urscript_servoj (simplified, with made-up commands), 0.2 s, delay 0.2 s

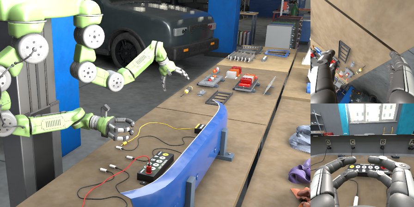R joints -58 -54 44 98 78 62 -19, 423 -25 138, 99 8 -9, 8 -100 0, 23, tips 18 -20 131, 18 20 131, -18 19 131, -18 -19 131. L joints 60 -12 66 70 145 108 114, 351 665 177, 28 50 -82, -80 -35 -49, 126, tips 18 74 147, 18 -74 147, -18 -74 147, -18 74 147. Torso joints 740. Base. Camera 1043 -1250 705, -37 88 -31, 92 40 2
right: servoj([-1.0143, -0.9385, 0.7750, 1.7061, 1.3643, 1.0881, -0.3241])
right: rq_move(207)
right: set_thumb([0.018, -0.020, 0.131])
right: set_index([0.018, 0.020, 0.131])
right: set_middle([-0.018, 0.019, 0.131])
right: set_ring([-0.018, -0.019, 0.131])
left: servoj([1.0435, -0.2118, 1.1528, 1.2281, 2.5305, 1.8936, 1.9957])
left: rq_move(0)
left: set_thumb([0.018, 0.074, 0.147])
left: set_index([0.018, -0.074, 0.147])
left: set_middle([-0.018, -0.074, 0.147])
left: set_ring([-0.018, 0.074, 0.147])
set_torso([0.740])
set_base([0.000, 0.000, 0.0000])

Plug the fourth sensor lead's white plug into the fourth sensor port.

right: servoj([-1.0691, -0.9610, 0.8048, 1.7364, 1.4548, 1.1529, -0.4097])
right: rq_move(208)
right: set_thumb([0.018, -0.019, 0.130])
right: set_index([0.018, 0.019, 0.131])
left: servoj([1.0437, -0.2143, 1.1641, 1.2202, 2.5302, 1.8948, 1.9950])
set_torso([0.739])
